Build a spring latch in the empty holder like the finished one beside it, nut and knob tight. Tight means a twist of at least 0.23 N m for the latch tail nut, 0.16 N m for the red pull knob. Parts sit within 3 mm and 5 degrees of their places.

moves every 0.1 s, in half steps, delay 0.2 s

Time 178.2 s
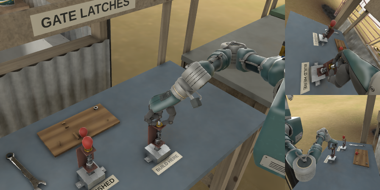C538 R525675430500600500400500492009t517530606i518563608m506545565r490542557l478541552e599640497

R500496498t501500500i500499500
R500480498t500499500i500501500
R500464496t500498500i500502500
R502458496t499497501i500503500
R502462496t499494500i499507499m500499503r500500502l500500502
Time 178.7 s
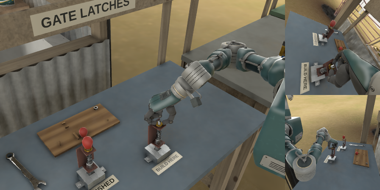C538 R525672430500600500400500492010t518529606i518563608m506545565r490542557l478541552e598638497

R502476496t499493500i499508500m500499505l500500503
Rm500499507r500499506l501498505
Ri499503500m500500506l501498504
Rr500500503l500499502
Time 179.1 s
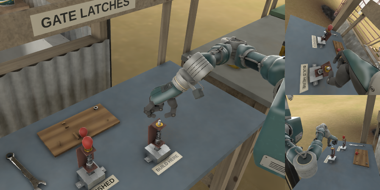C538 R525666430500600500400500492020t516522607i517571608m506544569r490542559l478541554e597635497

R498500500t500503500i500496500m500500502r500499503l500500503
R486494509500502500500t500502499i500497499l500500502
R475488521500504500500t501504499i501496499m500500498r500500499l501500499
R465494530500506500500t501500500i500499500m500500501r500500501l501500500
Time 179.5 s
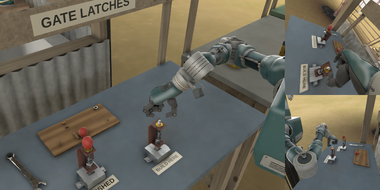C538 R524666430500600500400500492020t516522607i517571608m506544574r490540565l478539559e597635497

R462504534500508502500t500501500i500498500m500500499r500501500
R460510536500508502500i500500501m500500502r500500502e502498500
R458512536502508500500i500499500m500500501
R456514536500508500500i500501500
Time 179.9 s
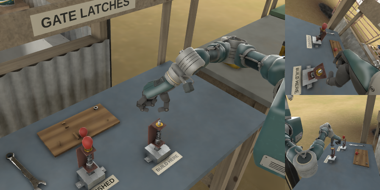C538 R517666437500600500400500497017t517524606i517568607m506543573r490541565l479539559e597634498

R456518538500508500500
R456520540500508502500
R456520540500508502500
R456520538500510500500
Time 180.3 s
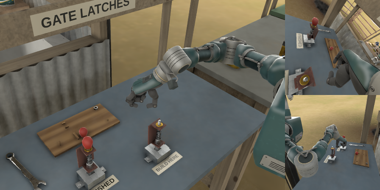C538 R507669446500600500400500503017t517524606i517569608m506543574r490540566l479539559e595636497

R456520538502510500500
R458522536502508502500
R460522536500508502500e486502493
R460524536500508500500
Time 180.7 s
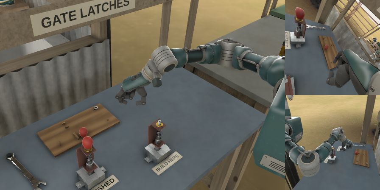C538 R498674455500600500400500510017t517524606i517569608m506543574r490540566l479539559e592637495

R458522538500508500500
R458524536500508502500
R458524536502508502500
R458526538502508500500
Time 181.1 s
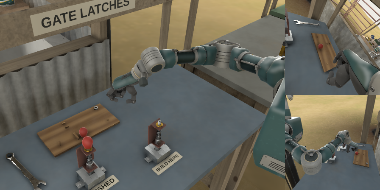C538 R489679464500600499401501515017t517524606i517569608m506543574r490540566l479539559e588638493

R456528538500508500500
R456528538500510502500
R458528538502510502500
R460528536502508502500
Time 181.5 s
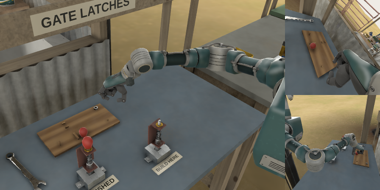C538 R479685472501600499402501521017t517524606i517569608m506543574r490540566l479539559e582640489

R462528534500506502500
R463528532500508502500e467502474
R463530532502508500500e465498470
R467530528502506500500
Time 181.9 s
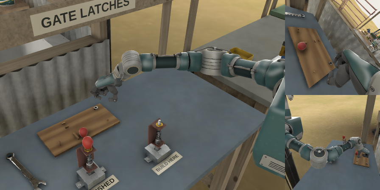C538 R470692481500600499404500527017t517524606i517569608m506543574r490540566l479539559e576642483

R471532523500506502500
R479534519
R486536511
R494522502502502500500
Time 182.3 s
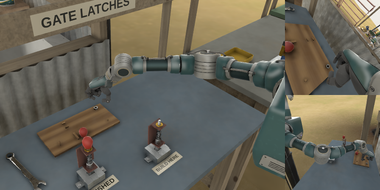C538 R463699487500600499405500531017t517524606i517569608m506543574r490540566l479539559e569643477

hold
R502498496
hold
hold
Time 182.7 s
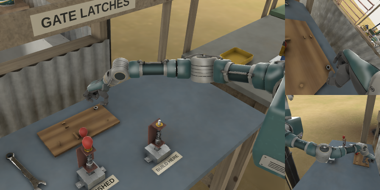C538 R462703488500600500405500532017t517524606i517569608m506543574r490540566l479539559e568643475

R500502496500494500500
R498506496500486500500
R498510496500482500500
R500510496500484502500
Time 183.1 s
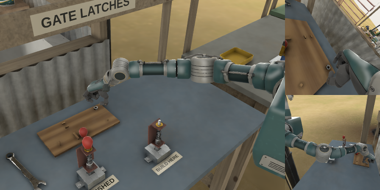C538 R462704488500600500404500527017t517524606i517569608m506543574r490540566l479539559e567644474

R500510496500484502500
R500508496500484500500
R500508494500484500500
R500508494500486500500
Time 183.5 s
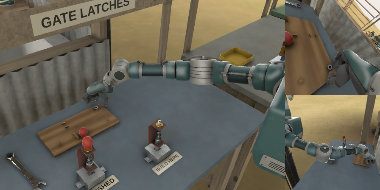C538 R461706488500600500401500515017t517524606i517569608m506543574r490540566l479539559e566645472

R502510498502492500500
R502508496
R502508496500498500500
R502508496
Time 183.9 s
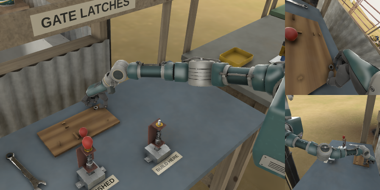C538 R461709488500600500400500509017t517524606i517569608m506543574r490540566l479539559e565646470

R502506496
R504504496
R504504498
R504506498
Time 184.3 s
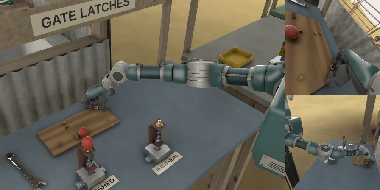C538 R461710488500600500400500508017t517524606i517569607m506543574r490540566l479539559e564646469

R504498496
hold
R502498498i500500501
hold
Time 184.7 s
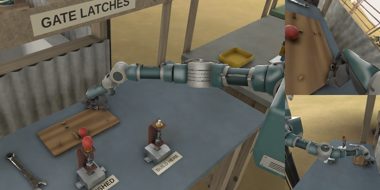C538 R461710488500600500400500508017t517524606i517569607m506543574r490540566l479539559e564646469

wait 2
Rt501505500i500495500
hold
Ri501495500
Ri500495500
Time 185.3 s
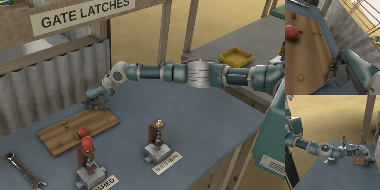C538 R461710488500600500400500508013t517526606i517567608m506543574r490540566l479539559e564646469

Rt500501500i500495500
Rt500502500i500495500
Rt500503500i501495500
Rt500502500i500499500
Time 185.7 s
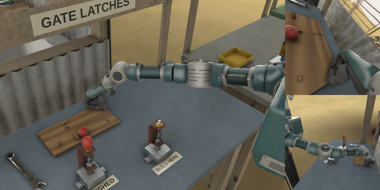C538 R461710488500600500400500508007t518530606i518561608m506543574r490540566l479539559e564646469

R504500496t500501499i500498499m500500499r500500499
Rt501504498i501496498m500500497r500500497l500500497
Ri501496498
Rt500504499i501495498m500500497r500500497
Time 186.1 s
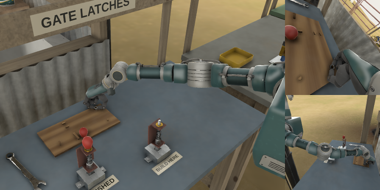C538 R461710488500600500400500508006t517531606i518560608m506543574r490540565l479539559e564646469

Rm500500497r500500497l501500498
R502502496m500500497l501501498
Rm500500497r500500497l501501498
Rm500500497r500500497l500500498
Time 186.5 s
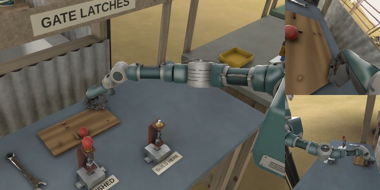C538 R461710488500600500400500508004t518532606i518560608m506543570r490540562l479539556e564646469

R504500496
Rm500500497r500501497l500500498
hold
hold
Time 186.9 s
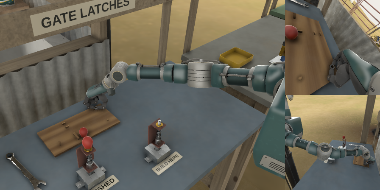C538 R461710488500600500400500508004t518532606i518560608m506543566r490540559l479540553e564646469

R506476494500494500500t500503498m500501498r499501499l500501499
R512456489500486500500
R517450485502478502500
R523462479502470500500m500501499r500502499l500501499
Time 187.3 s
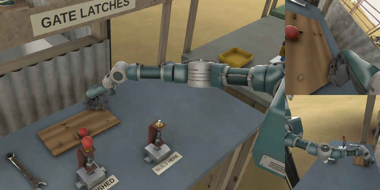C538 R461707487500600500400500505005t518532606i518560608m506544564r490541557l479541552e566645472

R523470475500464500500
R523472473500460500500
R533468470500452500500
R540462462500438500500
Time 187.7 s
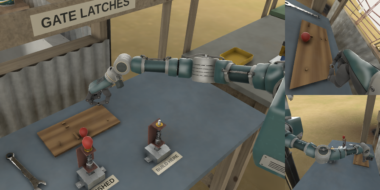C538 R465700483499600500402500482005t518532606i518560608m506545562r490543556l478542551e570645477

R552456453500422498500
R557452445500410498500
R561452441500404500500e484472497
R561454439500400500500
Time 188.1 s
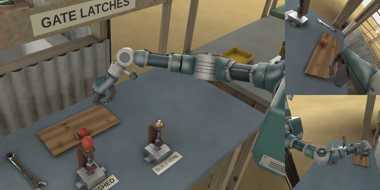C538 R475692476500600501422500437005t518532606i518560608m506545562r490543556l478542551e572643479

R563454441500400498500
R563456439500400498500
R563458439500400498500e469472475
R563460441502400498500e473454485
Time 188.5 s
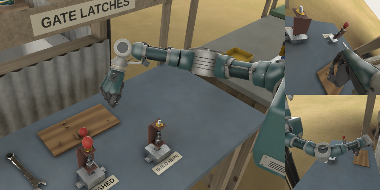C538 R487682463499600500484500401005t518532606i518560608m506545562r490543556l478542551e567638477

R563460441502400498500e478434493
R563462441502402498500e480422495
R563464441502402498500e482416491
R563468441502402498500
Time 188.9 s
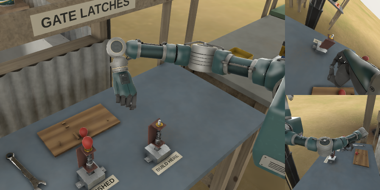C538 R500674451499600500554501416005t518532606i518560608m506545562r490543556l478542551e564626476

R563470441500402498500
R561476443502402498500
R556480449502412498500e487380471
R550484456502424498500e490380468
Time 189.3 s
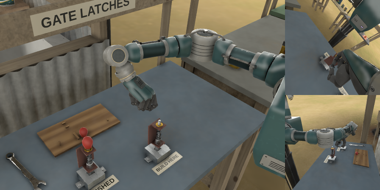C538 R513667439499600500596501473005t518532606i518560608m506545562r490543556l478542551e561616474

R538488466502442498500e495442478
R529496473500456498500e495484488
R523502479500462500500
R523506479500464500500
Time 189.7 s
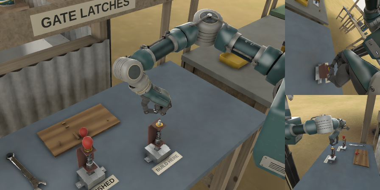C538 R523664431500600500597500524005t518532606i518560608m506545562r490543556l478542551e560600470

R519514481502470500500
R515522483502478500500
R508518490
hold
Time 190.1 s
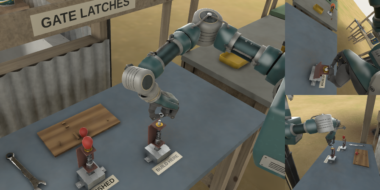C538 R527666427500600500588500547005t518532606i518560608m506545562r490543556l478542551e559600468

R502500498500500500500
hold
hold
R496500500
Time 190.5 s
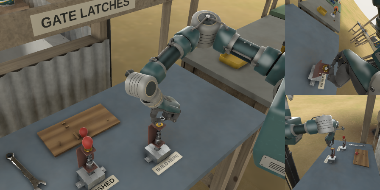C538 R528668427500600500587500550005t518532606i518560608m506545562r490543556l478542551e559601468

R492502502
R492504504
R492504504498500500500
R494506502
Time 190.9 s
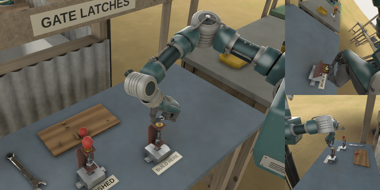C538 R527668427500600500587500550005t518532606i518560608m506545562r490543556l478542551e558601468

R496508500
R500506498
R502504498
R502504498
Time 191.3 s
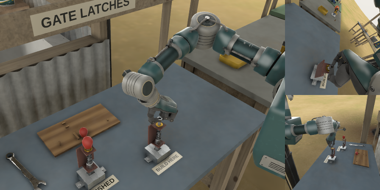C538 R525670428500600499587500550005t518532606i518560608m506545562r490543556l478542551e558602468

R500506498
R500506496
R502506496
R502508498
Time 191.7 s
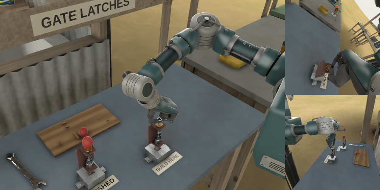C538 R525671428500600499587500550005t518532606i518560608m506545562r490543556l478542551e558603468

R502508498e498498496
R500506498
R502500498
R500498498
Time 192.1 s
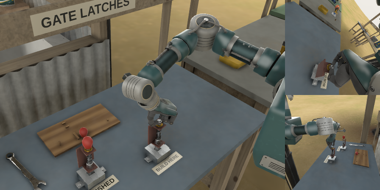C538 R525672428500600500587500550005t518532606i518560608m506545562r490543556l478542551e558603468

hold
hold
hold
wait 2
R500502498
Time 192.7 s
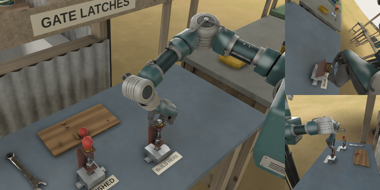C538 R525672428500600499587500550005t518532606i518560608m506545562r490543556l478542551e558603468

hold
R500500498
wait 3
Ri501493497
hold
hold
Rt500505498i502491495e500514504
Ri502490495e500528508
Re500536508
R500500498500510500500e502536510
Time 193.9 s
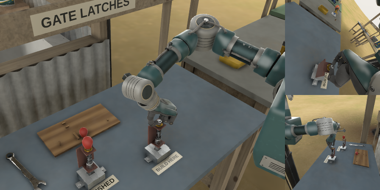C538 R525672428500600499587500550005t518532606i518560608m506545562r490543556l478542551e558606469

R500500496502530500500t500506497
R500500496502560500500
R500500494500590500500e517514523
R500500496500610500500
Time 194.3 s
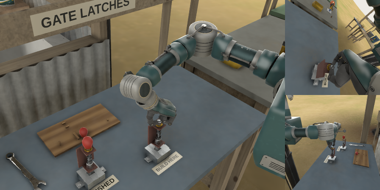C538 R525672428500600500596500529005t517532606i518560608m506545562r490543556l478542551e559612471

R502500496500618500500e547514554
R500500496498620500500
R500500498498620500500e569506567
R500500500500620502500
